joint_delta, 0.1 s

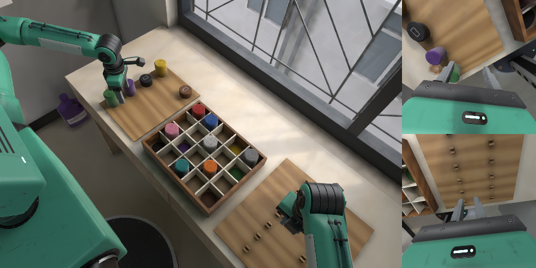R joints 103 71 -96 114 97 -94 43, 502 -381 189, 0 0 -100, 1 -100 0, 25. L joints 119 71 -121 125 96 -82 5, 455 353 140, 1 -1 -100, -71 -71 0, 70. Torso joints 566. Base. Camera 191 -337 935, 38 38 -85, 73 -68 2

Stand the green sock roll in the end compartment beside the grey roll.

L513572497494483463432500 B500500500
